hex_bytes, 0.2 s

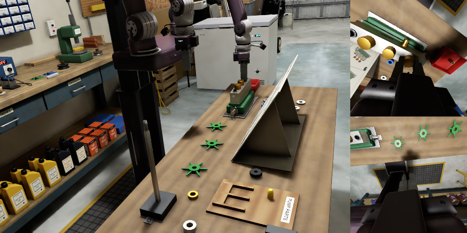R 15 307 1146, 0 100 0, -37 0 -93, 5. L 276 450 1400, 0 100 0, 15 0 99, 28. Base. Camera 1385, -4 40 91, 99 11 0

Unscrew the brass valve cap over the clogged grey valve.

800800800800800800FFF8008008007FE8036C1FF6800800800
